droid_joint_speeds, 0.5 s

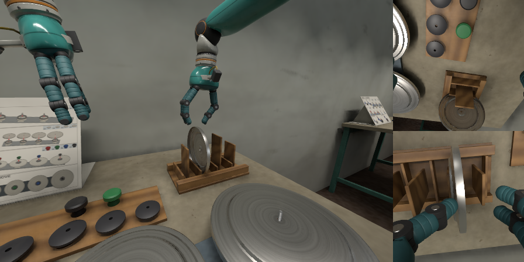R joints 119 54 -115 70 127 -72 -61, 580 -227 193, 0 7 -100, 1 100 7, 38, tips 0 -9 145, 12 46 147, -12 46 147. L joints 100 44 -65 78 -80 90 64, 541 58 235, 1 -20 -98, 99 13 -1, 126, tips 0 75 145, 12 -74 147, -12 -74 147. Torso joints 468. Base. Head -24 14. Camera 193 -38 261, 89 -39 -24, -40 -91 0

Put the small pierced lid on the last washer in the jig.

[0.00, 0.00, 0.00, 0.01, 0.00, 0.00, 0.00, 0.70, 0.000, 0.000, 0.000, 0.000, 0.000, 0.000, 0.000, 0.000, 0.000, 0.00, 0.00, 0.00, 0.01, 0.00, 0.00, 0.00, 0.00, 0.000, 0.000, 0.000, 0.000, 0.000, 0.000, 0.000, 0.000, 0.000, 0.000, 0.024, -0.029, -0.001, 0.00, 0.00]
